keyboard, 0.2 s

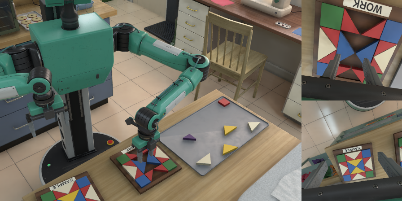R -335 811 855, 0 100 0, 86 0 50, 110. L 15 1008 905, 0 100 0, 76 0 65, 49. Base. Camera 1853, 2 62 79, 100 -4 0

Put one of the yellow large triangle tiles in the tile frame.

L> d29 r8 w17 q7 z6
